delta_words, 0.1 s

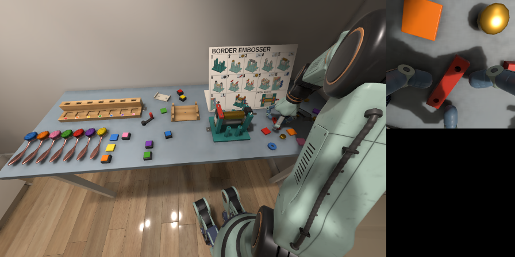R 411 500 413, 0 100 -1, -100 0 4, 48, tips 0 -32 133, 28 16 133, -28 16 133. Base. Camera 507, 0 80 60, 100 0 0

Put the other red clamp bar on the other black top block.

R right 1 down 7 tipaway 0 close 1i499500500m500500500 B500500500
